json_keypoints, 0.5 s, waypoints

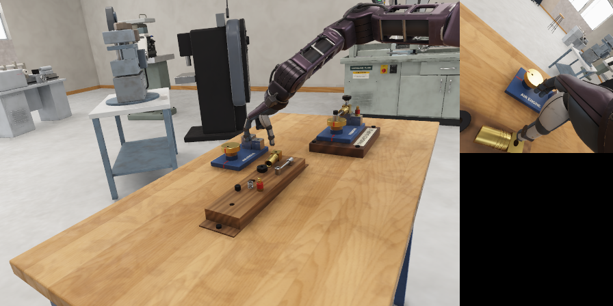R 564 -301 87, 1 0 -100, 83 -55 0, 70, tips 12 -2 105, 20 80 106, 5 81 106, -9 34 53, -18 33 49. Camera 504 569 379, 16 -92 -35, -99 -13 -10
{"arm": {"points": [563.0, -300.6, 207.4, 526.3, -275.8, 87.2, 601.0, -325.5, 87.7], "thumb": [12.4, -2.0, 104.9], "index": [20.1, 80.1, 105.6], "middle": [5.5, 80.6, 105.7], "ring": [-8.6, 33.8, 53.2], "little": [-17.9, 32.7, 49.2]}}

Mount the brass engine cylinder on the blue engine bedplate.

{"arm": {"points": [519.0, -281.1, 191.4, 477.5, -264.7, 71.4, 560.8, -297.7, 71.5], "thumb": [12.2, -2.0, 104.9], "index": [19.6, 80.6, 105.6], "middle": [5.5, 80.4, 105.7], "ring": [-8.5, 33.8, 55.9], "little": [-17.8, 32.7, 50.0]}}
